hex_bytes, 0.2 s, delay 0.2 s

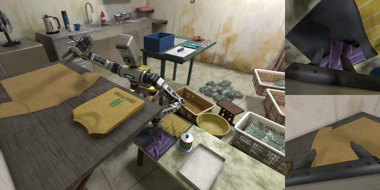R -544 362 978, -75 46 -48, -54 -1 84, 110. L 83 937 813, -2 100 -4, 100 2 -5, 54. Base. Camera 1003, -1 56 83, 100 2 0

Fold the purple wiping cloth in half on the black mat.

80080080080080080000080B8008427F181B7D1837800800800
